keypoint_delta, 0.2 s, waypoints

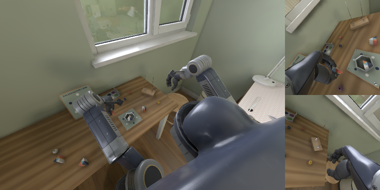R 183 405 461, 0 100 0, -30 0 95, 23, tips 15 28 125, 24 66 125, 7 66 125, -10 40 66, -21 39 59. L -187 469 325, 0 100 0, 9 0 -100, 11, tips 16 -32 125, 24 -61 125, 6 -55 125, -10 -41 56, -22 -42 51. Base. Camera 1328, 0 72 69, 100 0 0

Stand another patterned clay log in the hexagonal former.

R500500500501501496499501504t500499500i500500500m500500500r500500500l500501499 L551502509500500513501499491t499490497i499506498m500505498r499498499l501501500
